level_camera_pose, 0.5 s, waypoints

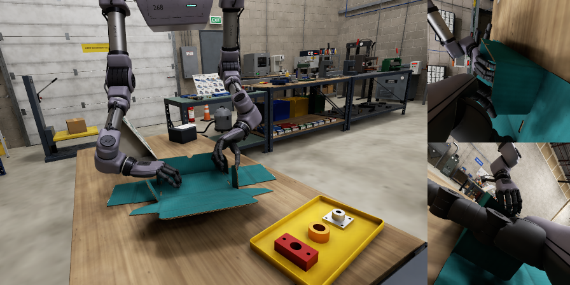R -181 381 735, 48 88 0, 88 -48 4, 59, tips 123 11 37, 24 86 126, 5 84 124, -14 86 121, -36 86 110. L 29 328 757, 3 73 -68, 99 8 13, 37, tips 15 -21 125, 23 -73 125, 5 -73 125, -13 -73 121, -34 -74 109. Base. Camera 378, -2 30 95, 100 7 0
R455595434548588500588452504059t500500500i500500500m500500500r500500500l500500500 L507582439503573432599508513037t500500500i500500500m500500500r500500500l500500500 B500500500

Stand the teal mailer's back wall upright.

R455596435547588500588453504058t501501501m500497500r500501501 L507582443499585447599510514026t500494500i500504500m500506500r500504500l501506500
